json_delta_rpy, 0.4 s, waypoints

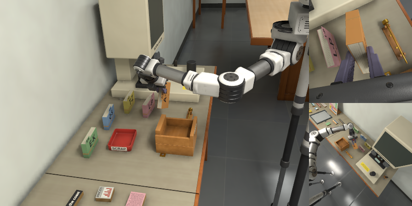R 762 68 176, -16 -57 -81, -98 21 5, 23. Base. Camera 439 1265 821, 25 -83 -50, -97 -26 -6

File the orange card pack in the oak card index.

{"arm": {"position": {"x": -49.0, "y": 31.3, "z": 45.3}, "rotation": {"roll": 24.5, "pitch": -4.2, "yaw": 3.6}, "grip": 0.00}}
